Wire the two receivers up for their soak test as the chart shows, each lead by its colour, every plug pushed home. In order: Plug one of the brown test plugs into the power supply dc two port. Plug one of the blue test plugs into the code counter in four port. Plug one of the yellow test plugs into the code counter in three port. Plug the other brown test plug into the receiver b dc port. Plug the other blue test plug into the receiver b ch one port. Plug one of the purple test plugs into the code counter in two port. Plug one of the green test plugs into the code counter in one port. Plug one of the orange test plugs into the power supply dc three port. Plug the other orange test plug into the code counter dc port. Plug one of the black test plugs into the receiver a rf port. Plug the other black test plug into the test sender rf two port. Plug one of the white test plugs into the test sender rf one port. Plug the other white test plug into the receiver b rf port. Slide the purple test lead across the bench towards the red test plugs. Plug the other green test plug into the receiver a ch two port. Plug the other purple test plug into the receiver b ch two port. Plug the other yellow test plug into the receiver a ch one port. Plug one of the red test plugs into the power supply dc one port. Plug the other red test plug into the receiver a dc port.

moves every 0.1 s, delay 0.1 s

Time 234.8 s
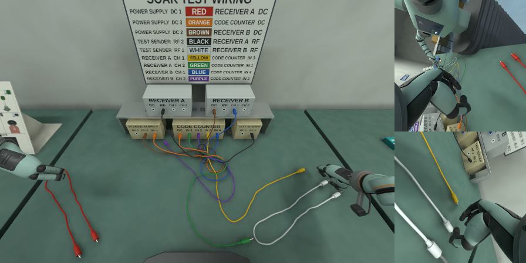C547 R617631312531594513461500592010t515523591i515556592m506536562e633538234 L410588296512594532406500534008t515475590i514445592m505464562e371517227 E500539

R499513499
R499509499
R499507499
R500504499
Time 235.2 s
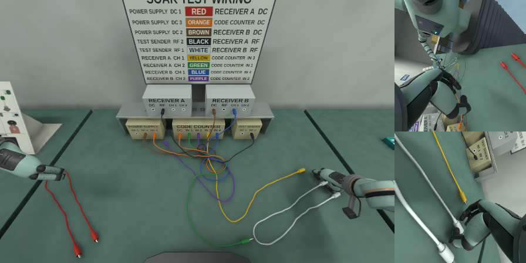C547 R616637312532594513461500592011t515523591i515556592m506536562e633546234 L410588296512594532406500534008t515475590i514445592m505464562e371517227 E500539

R500501499
R500501498t499500500
hold
R500501499t500499500
hold
Ri499500501
Rt501502500i500498501
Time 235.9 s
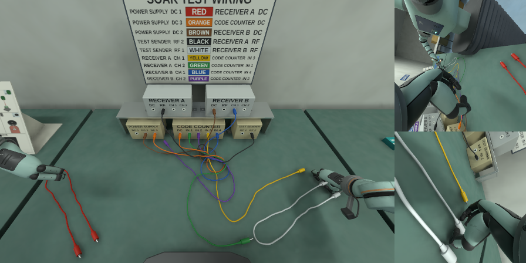C547 R616638312532594514461500592011t514522590i515556591m506536562e634548234 L410588296512594532406500534008t515475590i514445592m505464562e371518227 E500539

R501499499t500504500i500496501
R501497499
R501497499t500504500i500496500
Ri500495500
Ri500495500
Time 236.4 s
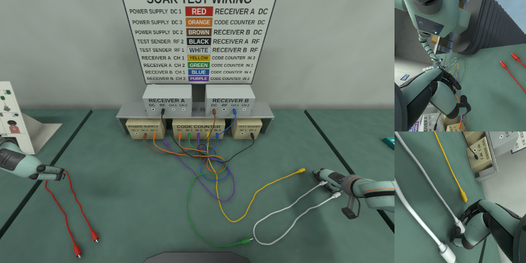C547 R616638312532594514461500592006t514526590i515553592m506536562e634547234 L410588296512594532406500534008t515475590i514445592m505464562e371517227 E500539

Rt500502500i500495500
Rt500500499i500499499
R500498499t501503498i501497497m500500498
R500496499t501505497i501495496m500500497
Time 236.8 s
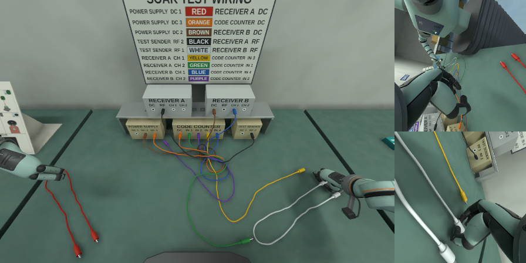C547 R617637312532594514461500592003t514527591i515549592m506536562e634547234 L410588296512594532406500534008t515475590i514445592m505464562e371517227 E500539

R500494499
R500491499t500507498i501494498m500500497
R500489499m500500497
R500492498
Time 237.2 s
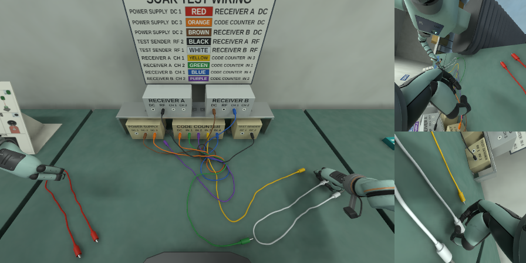C547 R617636312532594514461500592002t515527590i515549591m506536559e633545234 L410588296512594532406500534008t515475590i514445592m505464562e371517227 E500539

Ri502493497m500500497
hold
hold
Rt501506497i500493496m500501498
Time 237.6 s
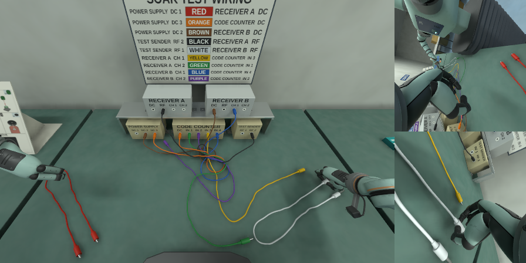C547 R617634312532594514461500592002t514528590i517548592m506536555e633543234 L410588296512594532406500534008t515475590i514445592m505464562e371517227 E500539

hold
R499493499500498500500t502511494i501488493
R499483500499497500500t503518489i504483488
R494477502499494501500t503520488i504482487
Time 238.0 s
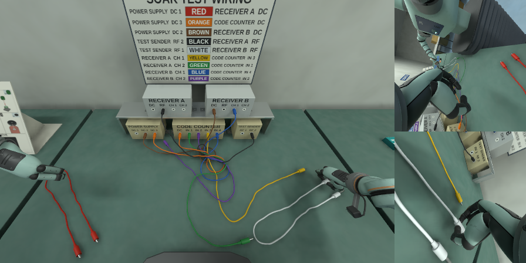C547 R616633312531594514459500591002t515528590i515548592m506537554e633541234 L410588295512594532406500534008t515475590i514445592m505464562e371517227 E500539

R484475505500489502500t503521487i505481486
R476478508499485502500
R470481511498483502500
R466483512498483503500t502520488m500501499
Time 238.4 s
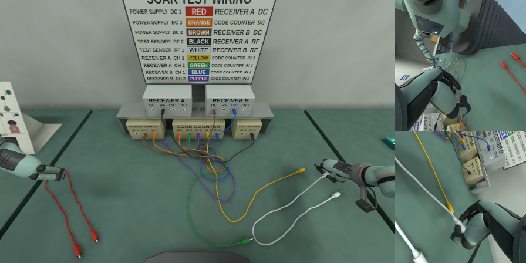C547 R610623314527595517446501584001t515529590i515548592m506537553e631534236 L410588296512594532406500534008t515475590i514445592m505464562e371517227 E500539

R464485512498482503500
R463486513498482502500
R463486513499482502500
R463486513498482503500
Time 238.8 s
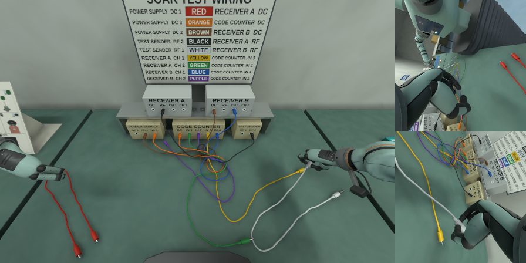C547 R596617320520596520428501569001t515529590i515548592m506538553e632538240 L410588296512594532406500534008t515475590i514445592m505464562e371517227 E500539

R463486513498482502500
R464486513498482502500
R464486513497482502500
R464486513497483501500
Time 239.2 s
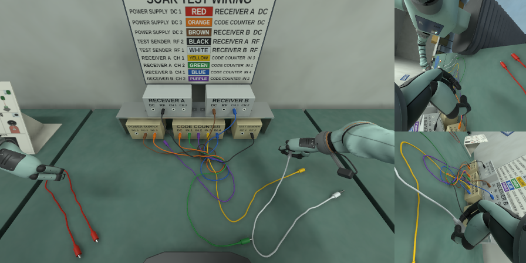C547 R577611327511597521410500543001t515529590i515548592m506538553e631548250 L410588295512594532406500534008t515475590i514445592m505464562e371517227 E500539

R464486514498483501500
R465489514498483501500e482515537
R466494514498484501500e480513536
R470501515498486501500
